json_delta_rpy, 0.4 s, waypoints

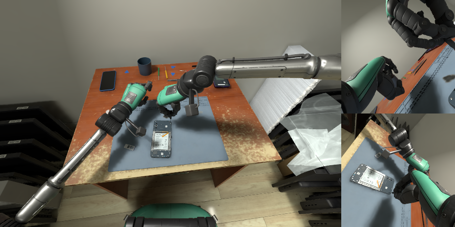R 460 2 841, 7 -10 -99, 22 97 -8, 0, tips 12 38 124, 21 48 122, 4 54 123, -9 33 67, -19 34 62. L 583 95 825, 73 -26 -63, -52 38 -76, 10, tips 17 -29 107, 18 -65 108, 6 -43 74, -10 -40 66, -21 -40 60. Base. Head 0 44. Camera 148 0 1258, 60 0 -80, 0 -100 0

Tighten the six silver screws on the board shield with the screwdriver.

{"right": {"position": {"x": 0.3, "y": 0.1, "z": -1.3}, "rotation": {"roll": 0.0, "pitch": 0.0, "yaw": -1.8}, "thumb": {"thumb_x": -0.6, "thumb_y": 8.1, "thumb_z": -2.7}, "index": {"index_x": -0.3, "index_y": -1.3, "index_z": -0.4}, "middle": {"middle_x": 0.5, "middle_y": -5.5, "middle_z": -2.5}, "ring": {"ring_x": -0.2, "ring_y": 0.0, "ring_z": -0.4}, "little": {"little_x": 1.0, "little_y": 0.1, "little_z": 0.3}}, "left": {"position": {"x": 0.2, "y": 0.0, "z": -0.2}, "thumb": {"thumb_x": 0.0, "thumb_y": 0.5, "thumb_z": 0.3}, "index": {"index_x": 0.1, "index_y": 0.6, "index_z": -0.1}, "middle": {"middle_x": -0.1, "middle_y": -0.1, "middle_z": 0.2}, "ring": {"ring_x": -0.1, "ring_y": -0.4, "ring_z": -0.7}, "little": {"little_x": 0.2, "little_y": 0.0, "little_z": 0.1}}, "base": {"forward": 0.0, "left": 0.1, "turn_left": 0.0}, "head": {"pan": 0.1, "tilt": 0.0}}
